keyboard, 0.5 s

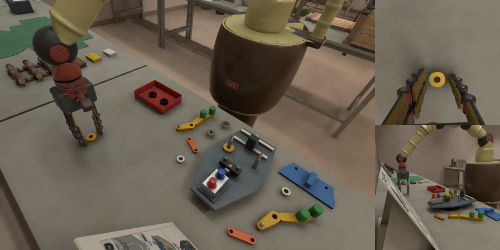R -270 479 425, 0 100 0, 69 0 73, 45. Base. Camera 504, 6 70 71, 100 -8 0

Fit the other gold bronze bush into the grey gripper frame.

> x25
